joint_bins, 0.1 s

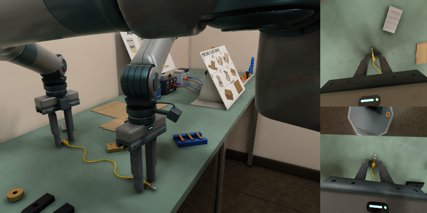R joints 91 -14 -118 106 -97 63 110, 357 165 17, -1 0 -100, -18 98 0, 36. L joints 86 27 -111 68 95 -67 50, 728 227 16, 0 0 -100, 15 -99 0, 36. Torso joints 790. Base. Camera -42 469 392, 70 -63 -33, -67 -74 -2

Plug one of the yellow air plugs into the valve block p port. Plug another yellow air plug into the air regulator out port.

128 128 128 128 127 128 128 73 128 128 128 128 128 128 128 73 128 128 128 128
